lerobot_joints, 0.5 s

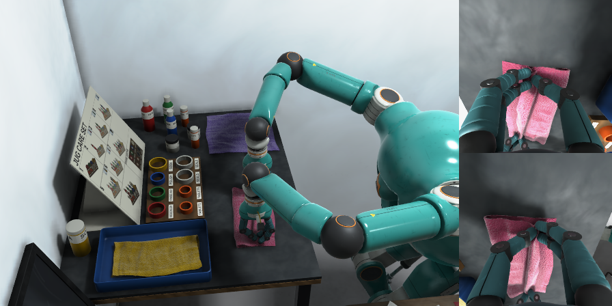R joints 133 64 -96 104 -75 77 65, 519 -135 23, -1 1 -100, -100 1 1, 0, tips 0 -6 146, 12 8 148, -12 9 147. L joints 126 50 -85 89 -80 84 64, 558 68 25, 0 -1 -100, 100 -2 0, 0, tips 0 2 144, 12 -15 145, -12 -13 146. Torso joints 305. Base. Camera 717 1055 1110, -7 -79 -61, -99 11 -3
{"right_j1.pos": 132.7, "right_j2.pos": 63.8, "right_j3.pos": -96.2, "right_j4.pos": 103.5, "right_j5.pos": -75.1, "right_j6.pos": 76.5, "right_j7.pos": 65.4, "right_grip.pos": 0, "right_thumb_x.pos": 0.0, "right_thumb_y.pos": -6.3, "right_thumb_z.pos": 146.4, "right_index_x.pos": 11.5, "right_index_y.pos": 7.8, "right_index_z.pos": 147.6, "right_middle_x.pos": -11.5, "right_middle_y.pos": 9.3, "right_middle_z.pos": 147.3, "left_j1.pos": 126.2, "left_j2.pos": 50.5, "left_j3.pos": -84.7, "left_j4.pos": 88.8, "left_j5.pos": -79.6, "left_j6.pos": 84.2, "left_j7.pos": 64.3, "left_grip.pos": 0, "left_thumb_x.pos": 0.0, "left_thumb_y.pos": 1.8, "left_thumb_z.pos": 144.0, "left_index_x.pos": 11.5, "left_index_y.pos": -15.1, "left_index_z.pos": 145.4, "left_middle_x.pos": -11.5, "left_middle_y.pos": -13.1, "left_middle_z.pos": 145.8, "t1.pos": 305.2, "forward.pos": 0.0, "left.pos": 0.0, "turn_left.pos": 0.0}

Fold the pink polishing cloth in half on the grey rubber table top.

{"right_j1.pos": 132.8, "right_j2.pos": 64.3, "right_j3.pos": -96.2, "right_j4.pos": 105.1, "right_j5.pos": -75.3, "right_j6.pos": 76.4, "right_j7.pos": 66.5, "right_grip.pos": 22, "right_thumb_x.pos": 0.0, "right_thumb_y.pos": -23.8, "right_thumb_z.pos": 145.1, "right_index_x.pos": 11.5, "right_index_y.pos": 21.9, "right_index_z.pos": 146.3, "right_middle_x.pos": -11.5, "right_middle_y.pos": 21.7, "right_middle_z.pos": 146.1, "left_j1.pos": 126.2, "left_j2.pos": 51.3, "left_j3.pos": -84.7, "left_j4.pos": 91.3, "left_j5.pos": -79.7, "left_j6.pos": 84.1, "left_j7.pos": 66.0, "left_grip.pos": 23, "left_thumb_x.pos": 0.0, "left_thumb_y.pos": 23.9, "left_thumb_z.pos": 145.7, "left_index_x.pos": 11.5, "left_index_y.pos": -21.1, "left_index_z.pos": 146.3, "left_middle_x.pos": -11.5, "left_middle_y.pos": -21.6, "left_middle_z.pos": 146.5, "t1.pos": 305.1, "forward.pos": 0.1, "left.pos": 0.0, "turn_left.pos": 0.0}
